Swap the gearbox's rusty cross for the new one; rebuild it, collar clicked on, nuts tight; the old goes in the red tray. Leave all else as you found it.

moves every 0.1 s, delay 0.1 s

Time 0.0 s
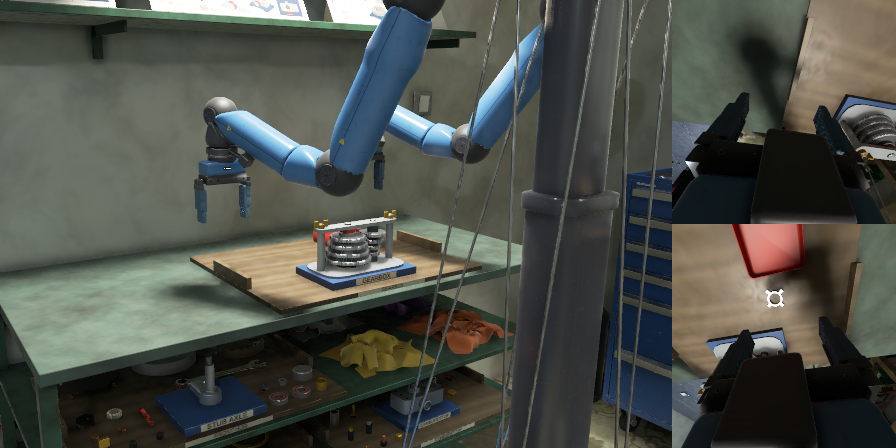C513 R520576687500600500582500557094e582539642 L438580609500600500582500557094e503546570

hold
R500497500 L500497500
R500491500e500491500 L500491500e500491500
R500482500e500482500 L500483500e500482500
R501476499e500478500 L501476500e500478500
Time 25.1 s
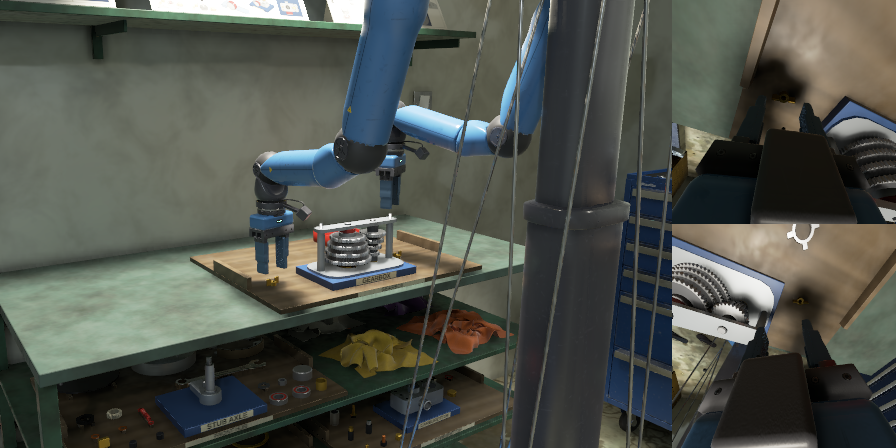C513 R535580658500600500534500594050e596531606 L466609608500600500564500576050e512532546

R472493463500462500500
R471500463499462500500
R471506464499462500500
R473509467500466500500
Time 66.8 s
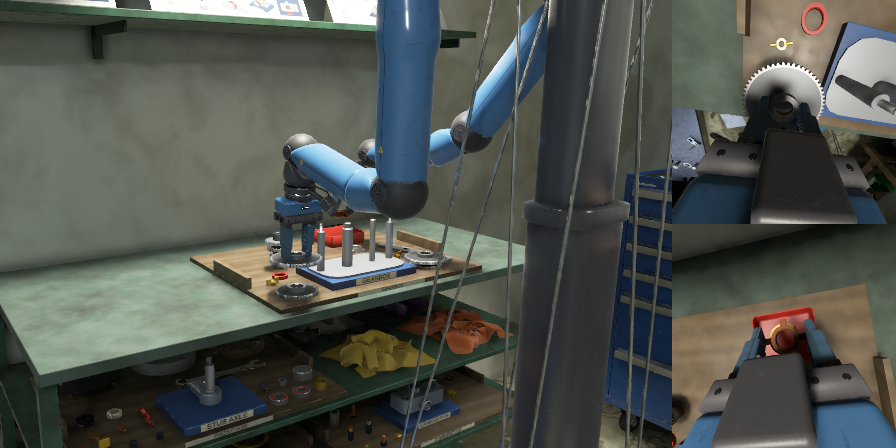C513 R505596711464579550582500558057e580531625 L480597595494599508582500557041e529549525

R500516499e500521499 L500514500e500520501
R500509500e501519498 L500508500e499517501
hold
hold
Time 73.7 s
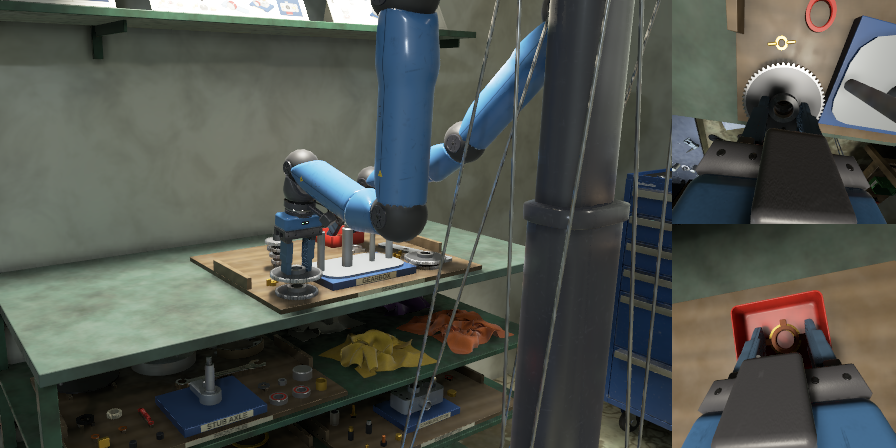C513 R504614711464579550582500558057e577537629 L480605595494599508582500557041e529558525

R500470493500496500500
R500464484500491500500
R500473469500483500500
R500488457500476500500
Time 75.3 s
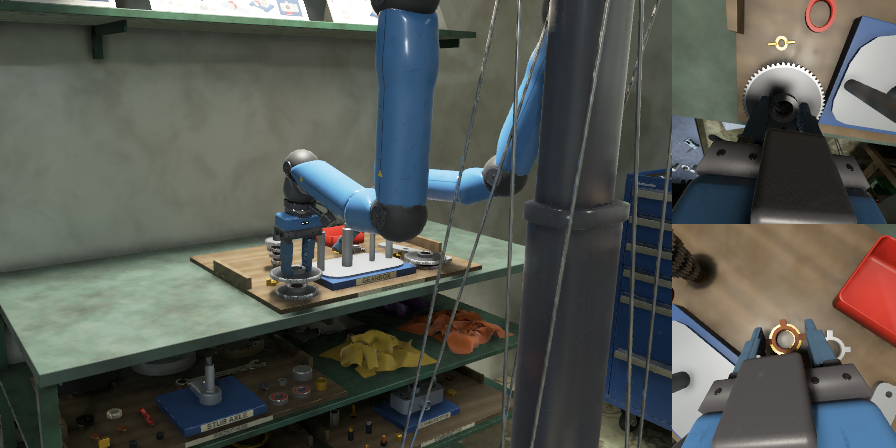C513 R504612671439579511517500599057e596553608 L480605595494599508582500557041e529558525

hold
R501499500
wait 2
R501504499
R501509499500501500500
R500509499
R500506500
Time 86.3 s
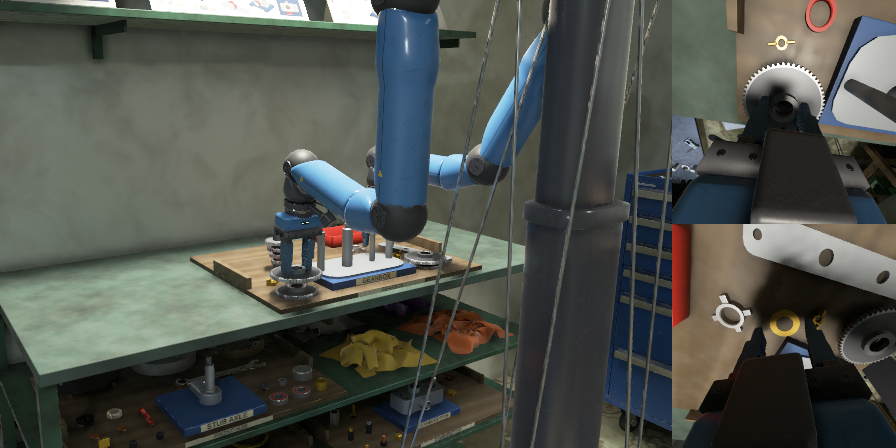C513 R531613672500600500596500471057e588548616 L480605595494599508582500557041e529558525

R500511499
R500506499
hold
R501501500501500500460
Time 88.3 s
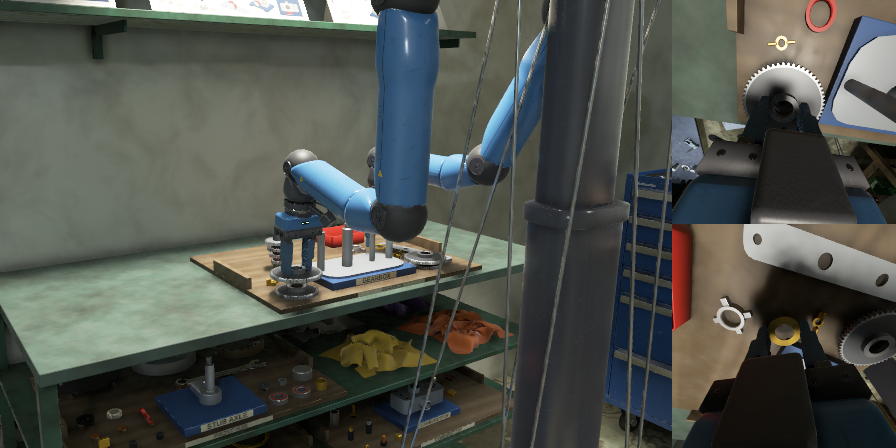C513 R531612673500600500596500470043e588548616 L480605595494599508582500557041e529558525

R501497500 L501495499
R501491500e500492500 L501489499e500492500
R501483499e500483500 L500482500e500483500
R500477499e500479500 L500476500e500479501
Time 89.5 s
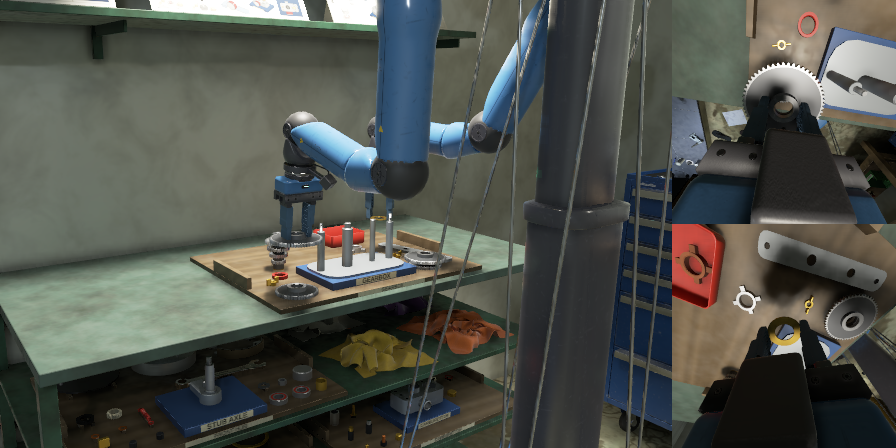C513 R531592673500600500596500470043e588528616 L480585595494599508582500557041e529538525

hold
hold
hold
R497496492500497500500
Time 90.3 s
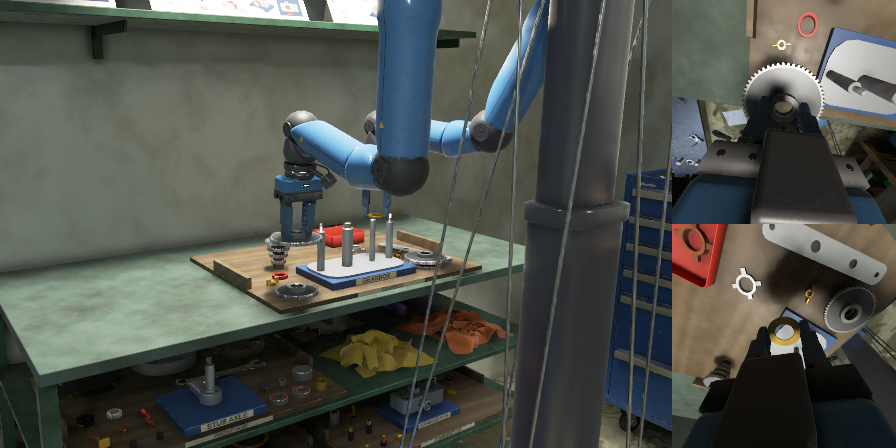C513 R528588666500600500598500480043e588529612 L480585595494599508582500557041e529538525

R481487461499484500500
R481489461499483500500
R481491461499483500500
R481494460500483500500
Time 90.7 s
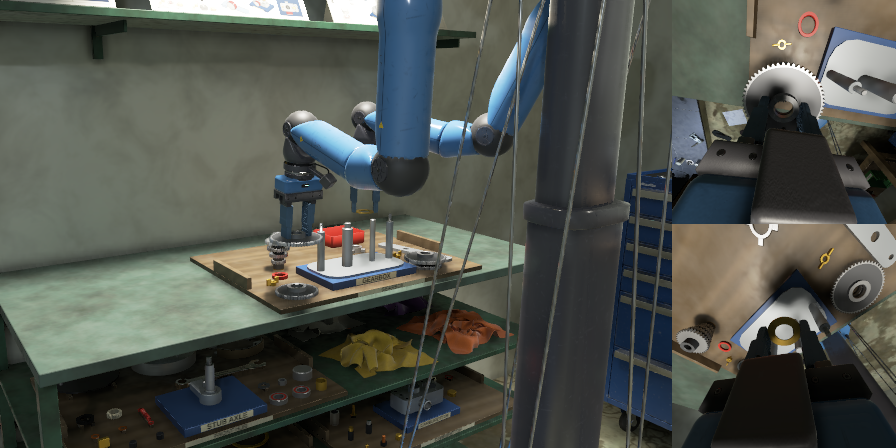C513 R519583648500600500600500506043e587530606 L480585595494599508582500557041e529538525

R482496461500484500500
R484499466499486500500
R487501474499489500500
R493501485500494500500
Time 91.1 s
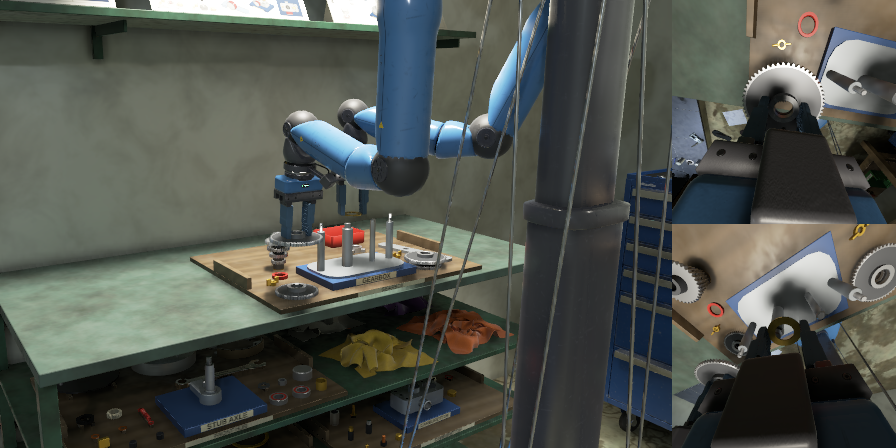C513 R511581632500600500595500530043e584530601 L480585595494599508582500557041e529538525

hold
hold
hold
hold
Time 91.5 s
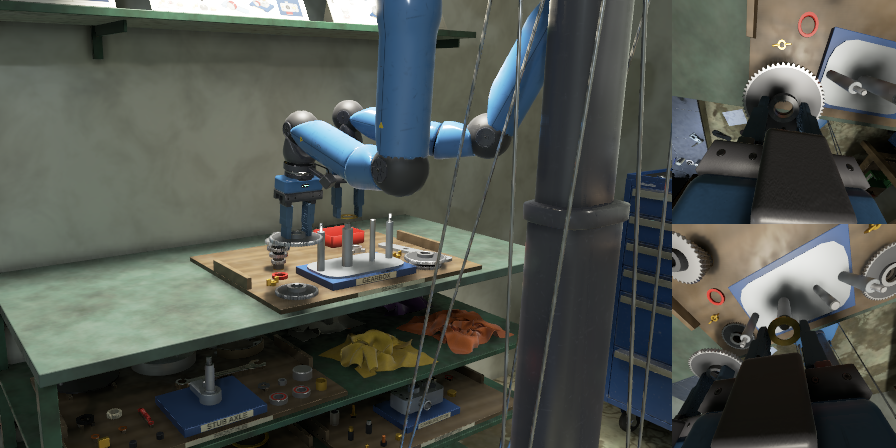C513 R509581628500600500594500535043e583530599 L480585595494599508582500557041e529538525

hold
R500503499499500500500
R500508499
R501510500499500500500
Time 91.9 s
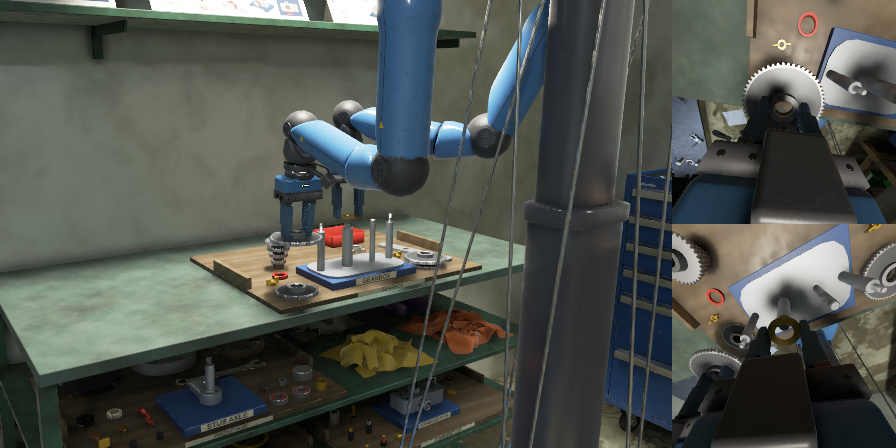C513 R509582628500600499594500535043e583530600 L480585595494599508582500557041e529538525

R501511500
R501510500
R500508500
R500508500
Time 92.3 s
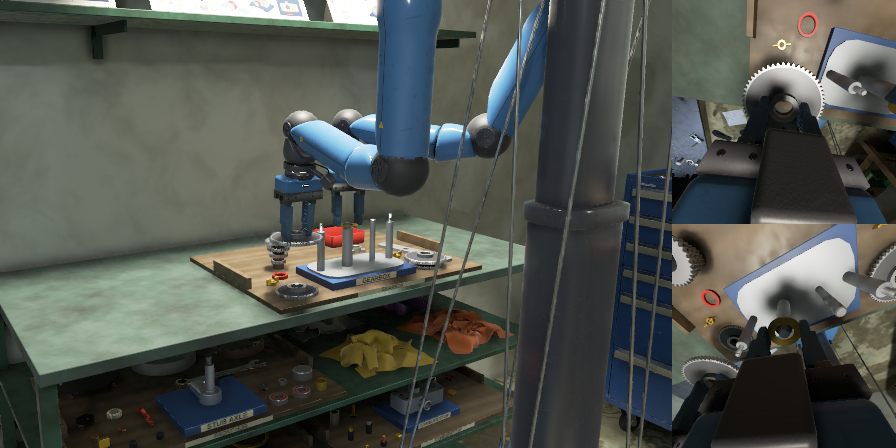C513 R509587628500600498594500535043e583530600 L480585595494599508582500557041e529538525

R501507499
R501507499
R501507500
hold
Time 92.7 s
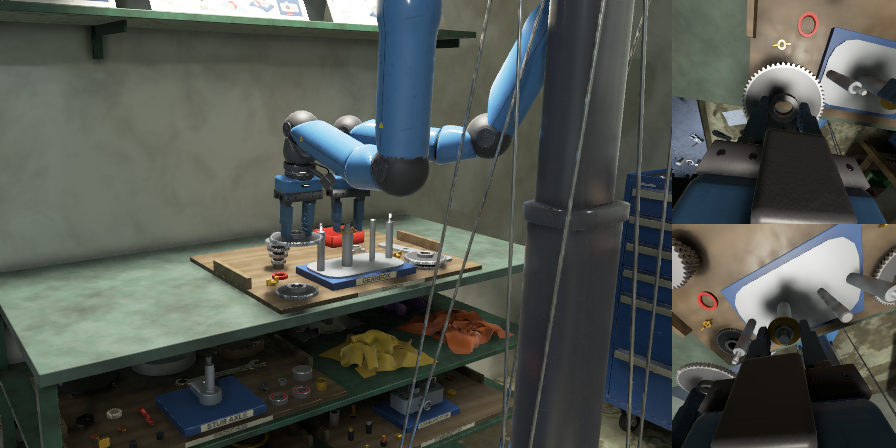C513 R509591628500600498594500535043e583530600 L480585595494599508582500557041e529538525

hold
hold
R500509499
R500519499
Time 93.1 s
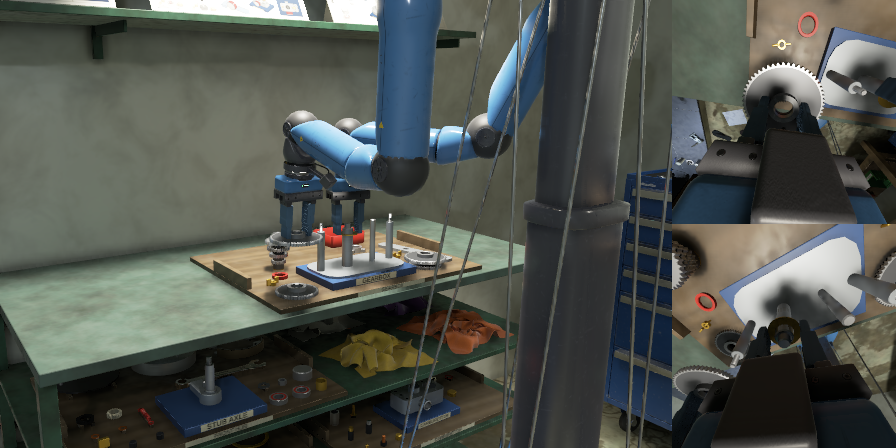C513 R509592628500600498594500535043e583530600 L480585595494599508582500557041e529538525

R501523500
R501523500
R500519500
R500514499500500500514
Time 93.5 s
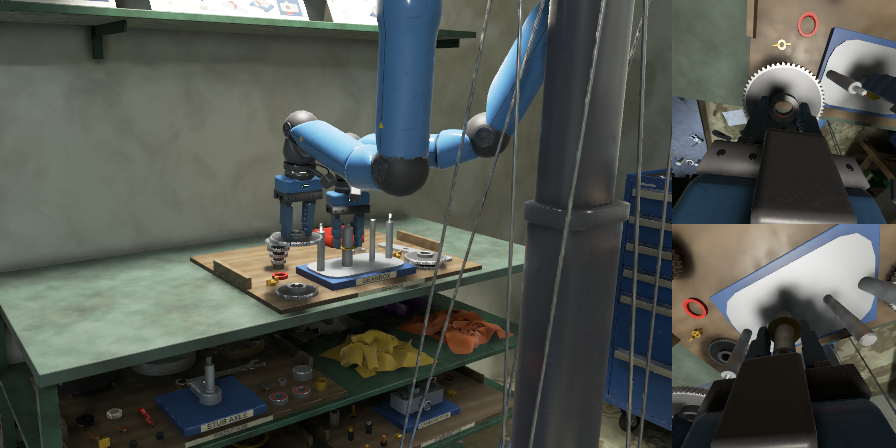C513 R509602628501600498594500535043e582530600 L480585595494599508582500557041e529538525

hold
R501501500
hold
hold
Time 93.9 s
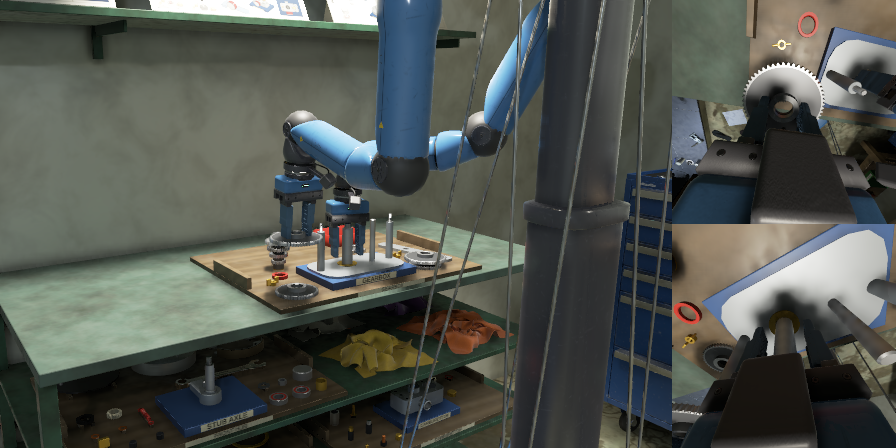C513 R509605628501600498594500535057e581529600 L480585595494599508582500557041e529538525

hold
hold
hold
R500498499
R500490499
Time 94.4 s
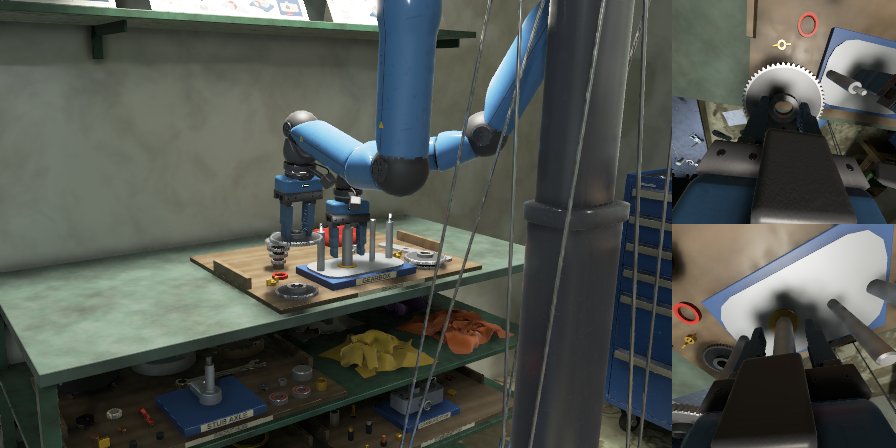C513 R509605628501600498594500535057e581529600 L480585595494599508582500557041e529538525

R500479500
R501467502501499501500
R502457506502497501500
R503456515504493501500
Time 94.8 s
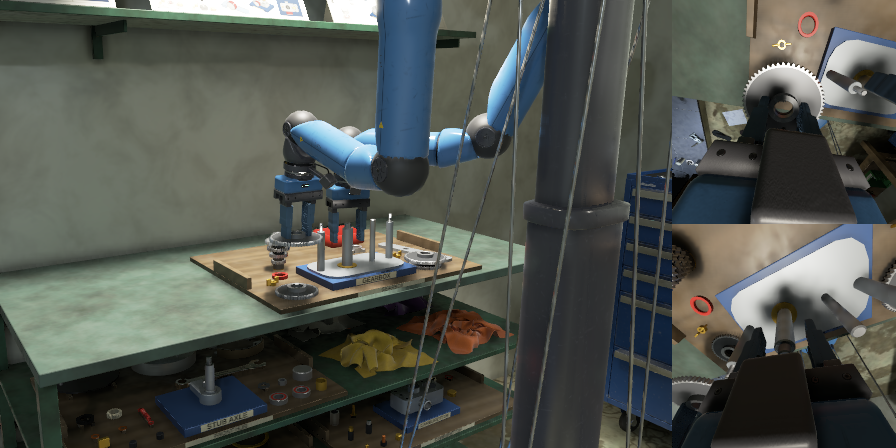C513 R509596628500600499593501536057e583530600 L480585595494599508582500557041e529538525

R503460525507489503500
R504473537510484506500
R505487546513480507513
R505500550514479509500
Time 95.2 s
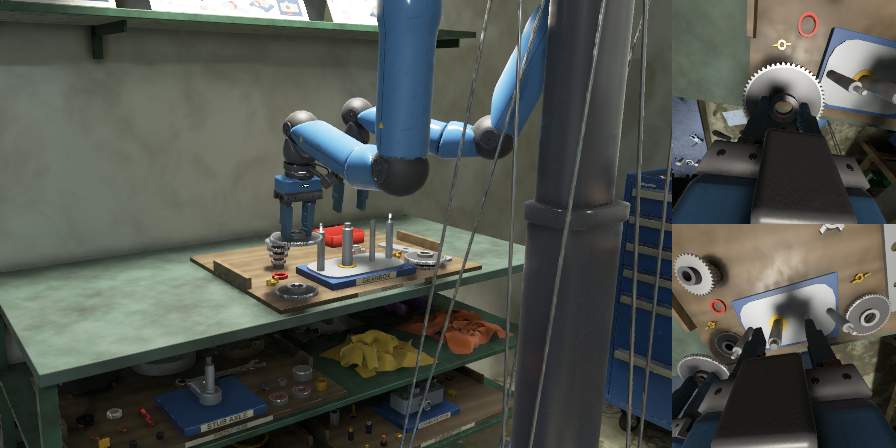C513 R510579642491599511584501554057e586531601 L480585595494599508582500557041e529538525

R504510549513479510500
R504519545511480511500
R504525542510481511500
R504528540509482511500
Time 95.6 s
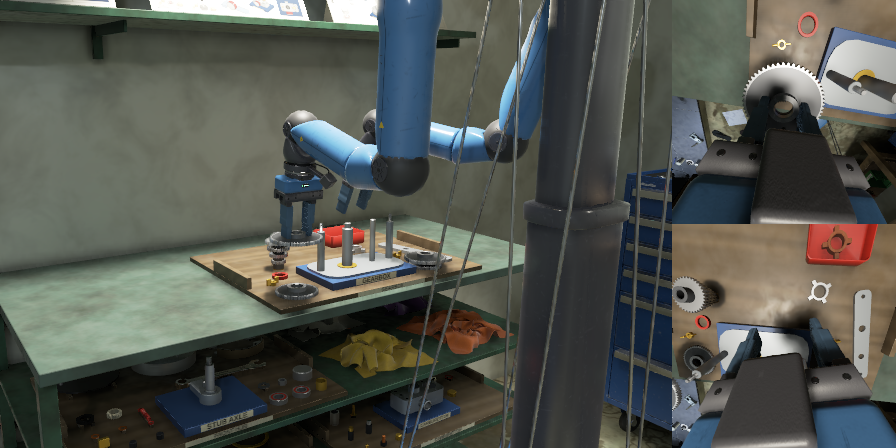C513 R512585663471593522563501578070e593533603 L480585595494599508582500557041e529538525

R503531537508483511500
R502533534506484511500
R503534530505485511500
R503531526504488510500
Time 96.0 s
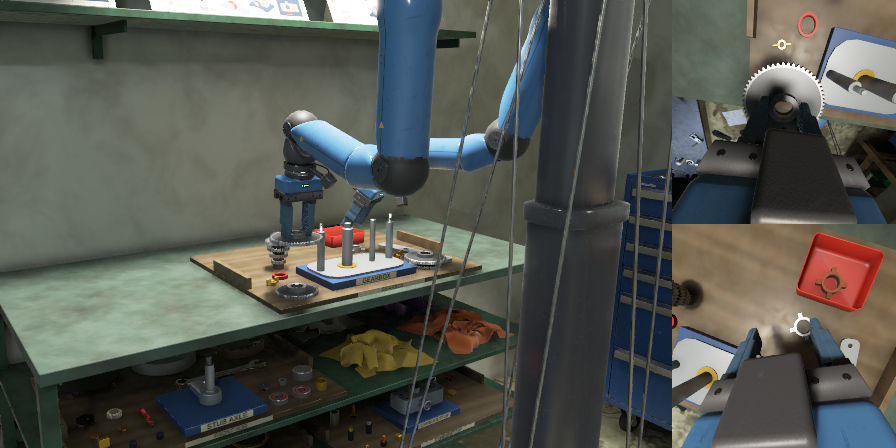C513 R512599678451584521540501592070e596533608 L480585595494599508582500557041e529538525

R502525519503492507500
R502513510502496504500
R502504503
hold
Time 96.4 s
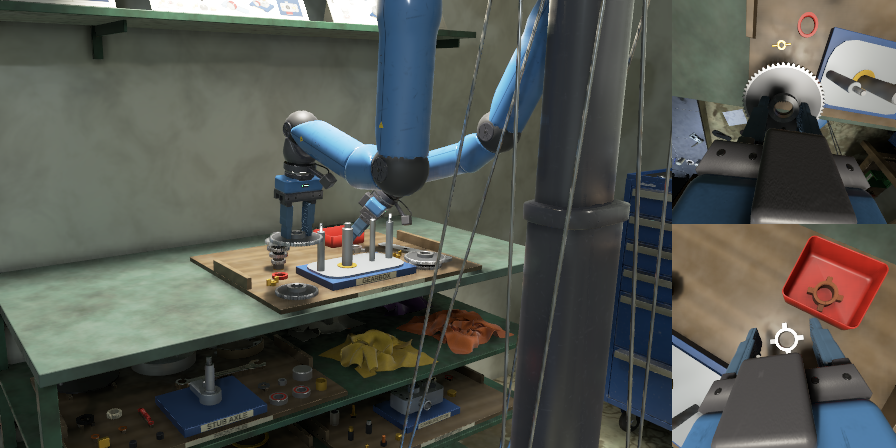C513 R513608686441579518530500595070e593529617 L480585595494599508582500557041e529538525

hold
R500509498
R499519498500501500500
R500518499
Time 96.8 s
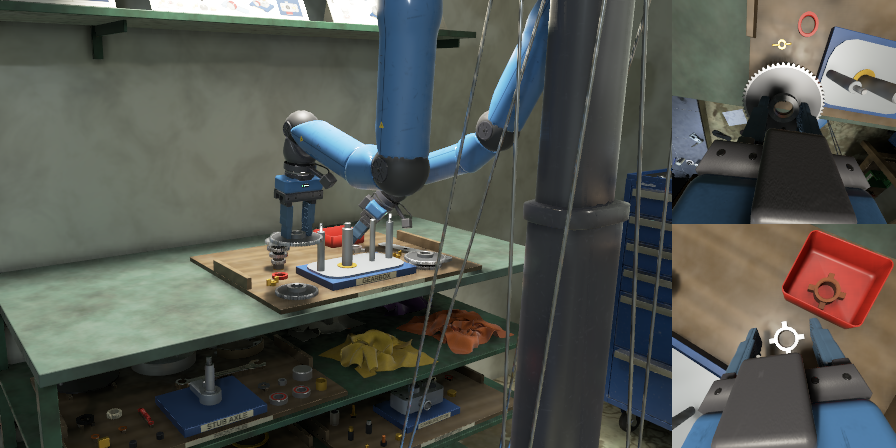C513 R513611685441579518530500595070e592529618 L480585595494599508582500557041e529538525

R500512500
R501506500
hold
hold
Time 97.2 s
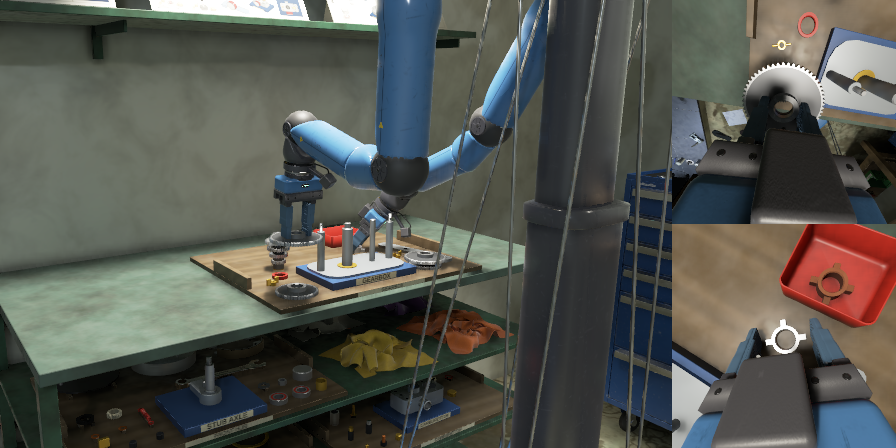C513 R513616685441579519531500595070e590526621 L480585595494599508582500557041e529538525

R501499499500501499460
R500500500500500499460
R500500500500500500460
hold
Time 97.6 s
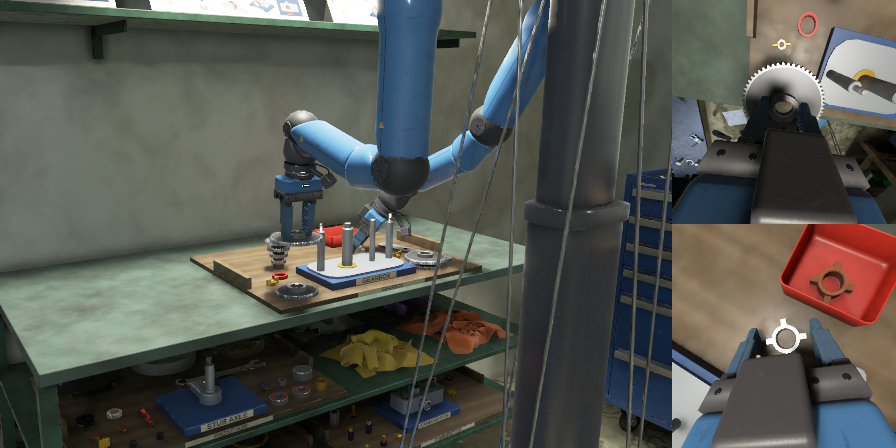C513 R513616685442579519531500595070e589526621 L480585595494599508582500557041e529538525

R501499499500500500460
R501499499500500500490
R500498500500500501490
R500489499500500501490
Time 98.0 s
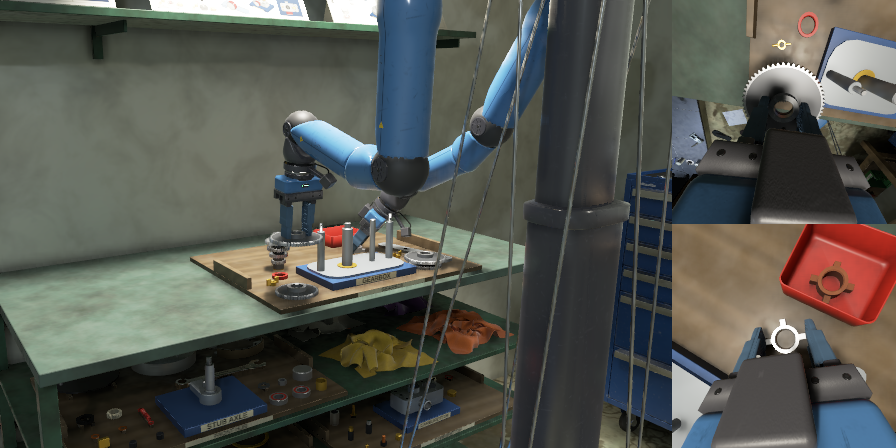C513 R513616685442579519531500595057e590526621 L480585595494599508582500557041e529538525

R500477497500501500500
R499467490501503500500
R498459483501506500500
R498458475500508500500
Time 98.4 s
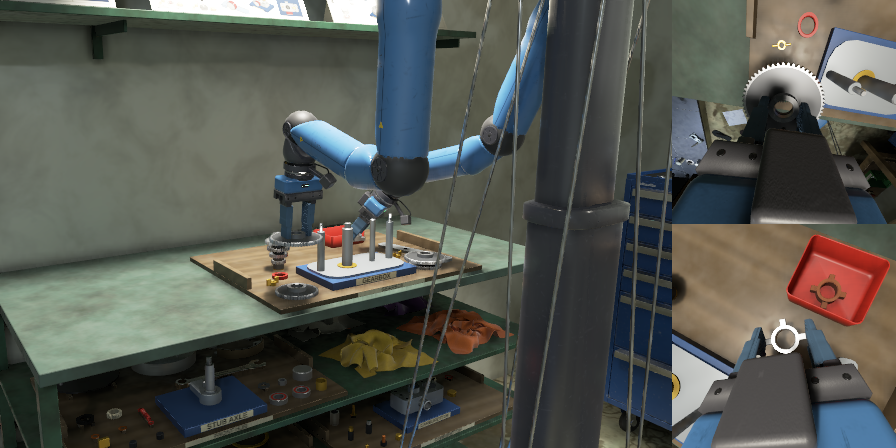C513 R513605682443579522535500594057e594531614 L480585595494599508582500557041e529538525

R497461471500509500500
R496466467500511501500
R495470464500512501500
R495474461500513500500
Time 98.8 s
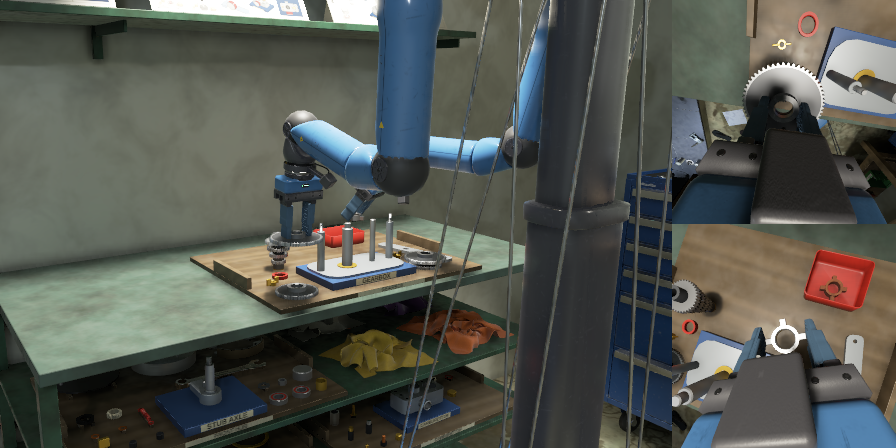C513 R512588669447579531549500587057e602536600 L480585595494599508582500557041e529538525

R495478459500513500500
R495482457500514501500
R496486455500515501500
R496491454499515500500
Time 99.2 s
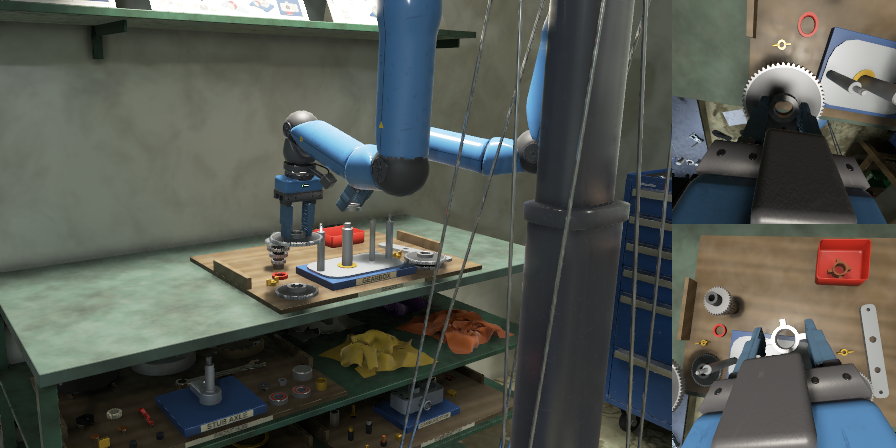C513 R510579650454579542567499574057e608537592 L480585595494599508582500557041e529538525

R496497455499514500500
R496502462500512500500
R497505470500510500500
R498503484
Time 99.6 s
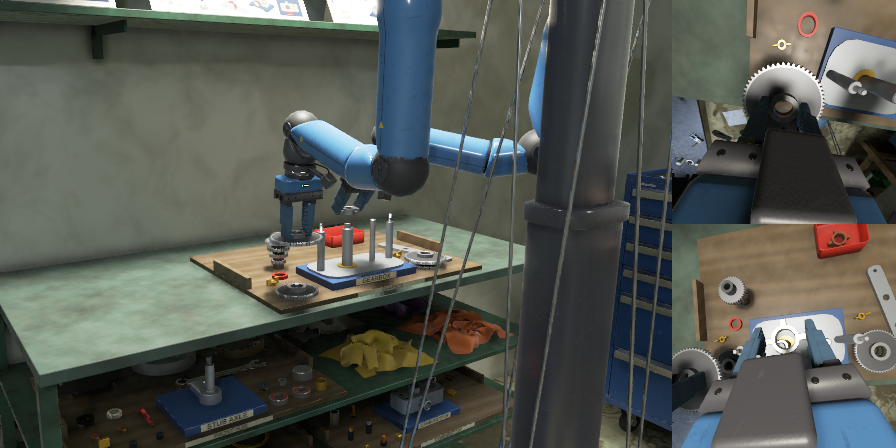C513 R508578632464579550581499559057e608537588 L480585595494599508582500557041e529538525

R500501495499501500500
hold
hold
R500501500500501500500
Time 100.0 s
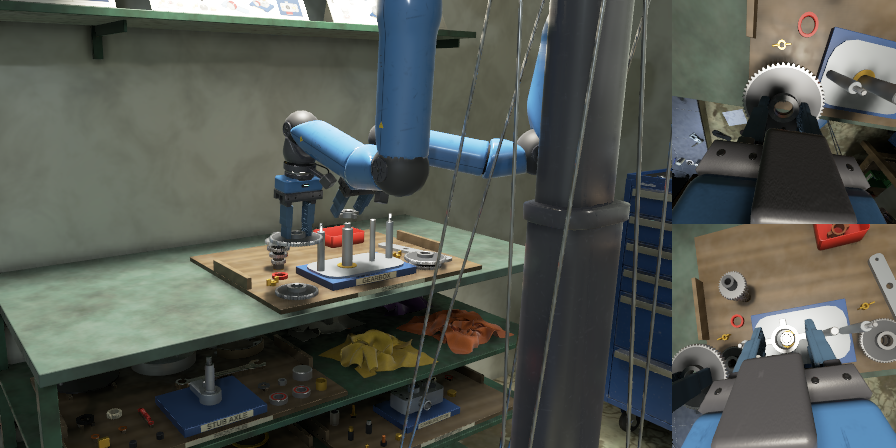C513 R508579630465579550582500557057e607537588 L480585595494599508582500557041e529538525

R500504500
R500509500 L500498499501500499500
R501514500
R501516500500501501500 L501497500500500500500
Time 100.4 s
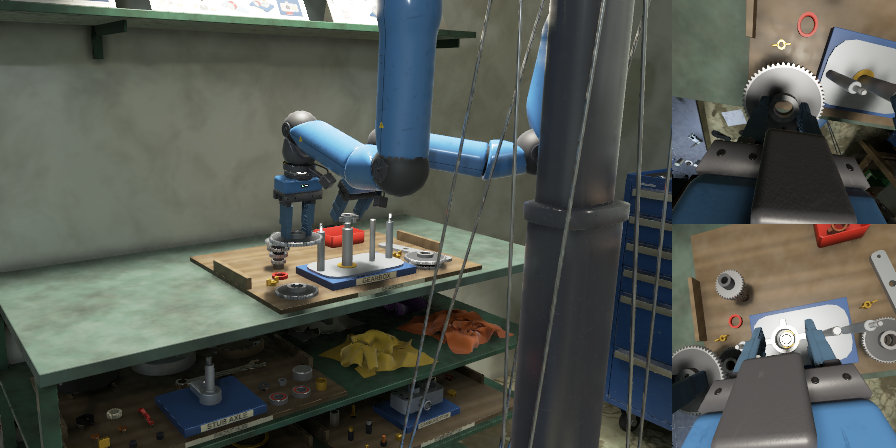C513 R507582630466579551583500556057e607537588 L480585595495599509582499557041e529538525

R501518500 L501497500
R501521499
R501524499
R500528500
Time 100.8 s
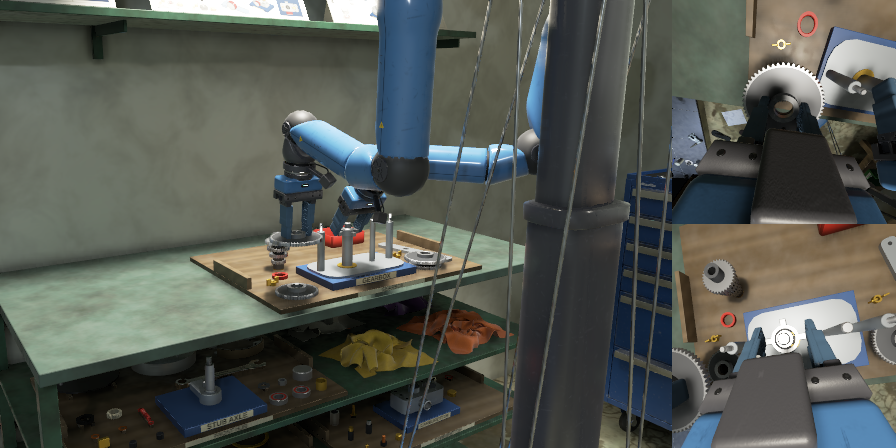C513 R508592630466579551583500555057e607537588 L480585595495599509582499557041e529538525

R500531500
R501529499
R501524499
R501517500
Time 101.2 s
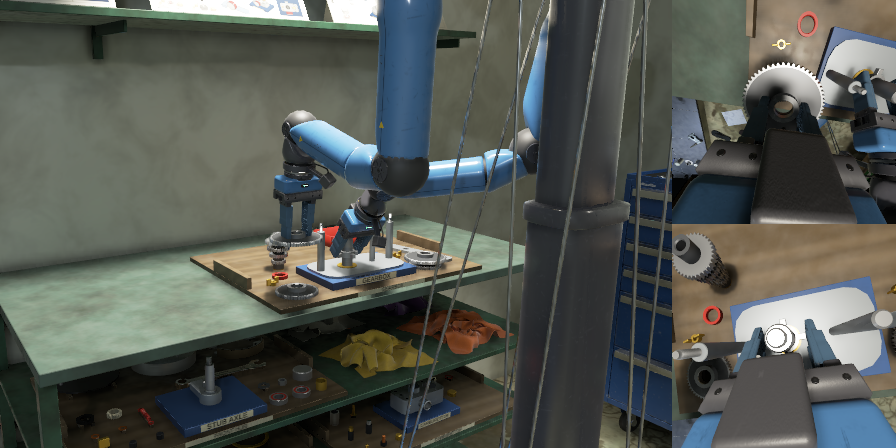C513 R508605630466579551583500555057e604537588 L480585595495599509582499557041e529538525

R501510500500500500513
R501504500
hold
R501501499
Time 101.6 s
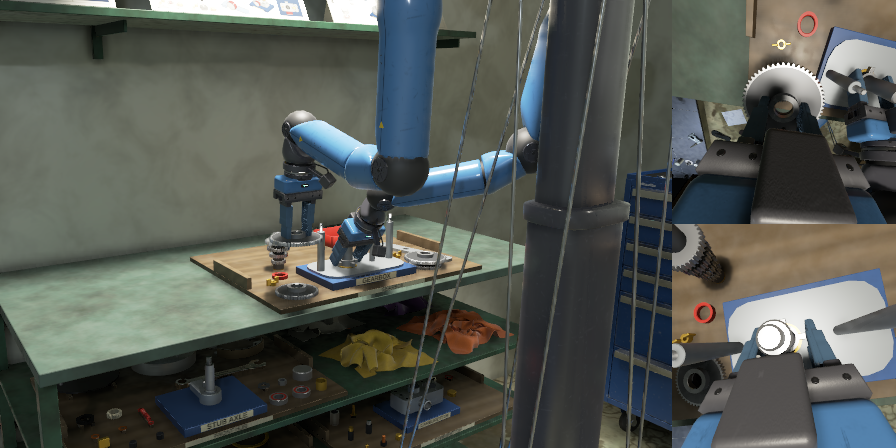C513 R508609630466579551583500555057e603537589 L480585595495599509582499557041e529538525

hold
R500499500
R500497500
R500489500
